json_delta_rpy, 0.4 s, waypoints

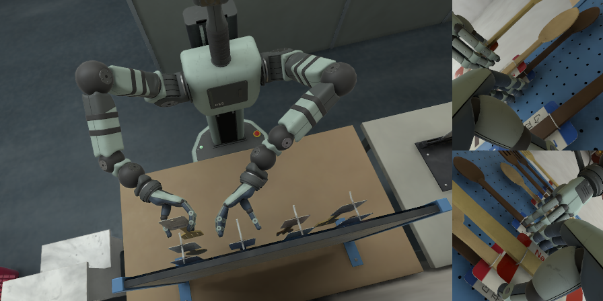R 579 -227 313, 99 3 -12, -4 100 -1, 45, tips 13 9 104, 17 69 105, 3 63 104, -10 66 102. L 611 -76 302, 98 -7 -18, 7 100 0, 81, tips 13 10 103, 18 -89 104, 3 -90 105, -11 -90 102. Base. Camera 722 -81 1044, -42 3 -91, 22 97 -7

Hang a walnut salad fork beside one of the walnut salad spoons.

{"right": {"position": {"x": 0.1, "y": 0.2, "z": 0.1}, "grip": 0.37, "thumb": {"thumb_x": 0.4, "thumb_y": 15.1, "thumb_z": -1.0}, "index": {"index_x": 0.5, "index_y": -9.7, "index_z": -0.5}, "middle": {"middle_x": 0.1, "middle_y": -2.4, "middle_z": -0.4}, "ring": {"ring_x": -0.4, "ring_y": -2.9, "ring_z": -0.6}}, "left": {"position": {"x": -32.6, "y": 45.9, "z": -0.6}, "rotation": {"roll": 0.0, "pitch": -0.5, "yaw": 0.5}, "thumb": {"thumb_x": 0.1, "thumb_y": 0.1, "thumb_z": 0.2}, "index": {"index_x": -0.1, "index_y": -0.2, "index_z": 0.0}, "middle": {"middle_x": 0.0, "middle_y": -0.5, "middle_z": 0.0}, "ring": {"ring_x": 0.1, "ring_y": 0.0, "ring_z": 0.0}}, "base": {"forward": -0.1, "left": 0.0, "turn_left": 0.0}}
